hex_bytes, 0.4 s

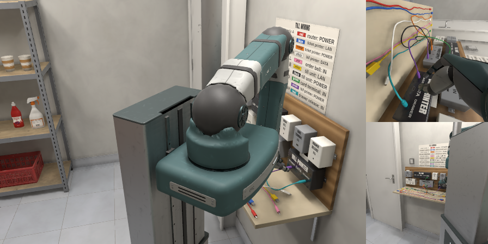R 371 659 1000, 74 65 17, -18 -5 98, 11, tips 15 29 124, 15 66 127, 6 43 74. Base. Camera 1664, -1 41 91, 100 3 0

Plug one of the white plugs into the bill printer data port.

87E85172A8ACAD69A6D9B8008008007FE7E17F4800800800800800800
